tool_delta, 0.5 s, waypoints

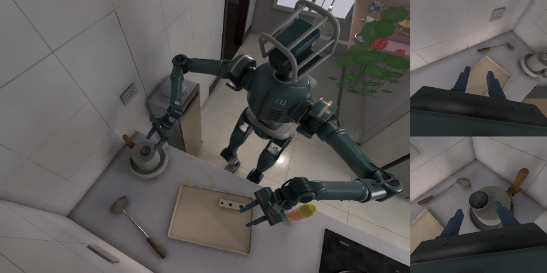R -278 857 493, -62 64 -46, -59 1 81, 72. L 141 714 109, -71 65 -27, -36 0 93, 38. Base. Camera 1101, 0 85 52, 100 0 0

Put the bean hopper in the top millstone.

R482500457500500500500 L500500500 B500500500
